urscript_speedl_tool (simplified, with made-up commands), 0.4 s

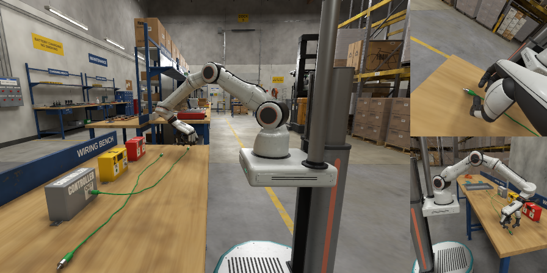R -120 333 1329, 1 99 16, 100 0 -7, 15, tips 24 41 155, 25 93 156, 9 62 105, -14 57 94, -31 56 85. Base. Camera 362, 0 20 98, 100 0 0

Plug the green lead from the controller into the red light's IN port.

speedl(in_tool([0.018, 0.005, 0.062, -0.02, 0.00, 0.10]), a=5)
rq_move(228)
set_thumb([0.000, 0.000, 0.000])
set_index([0.000, 0.000, 0.000])
set_middle([0.000, 0.000, 0.000])
set_ring([0.000, 0.000, 0.000])
set_little([0.000, 0.000, 0.000])
set_base([0.000, 0.000, 0.000])
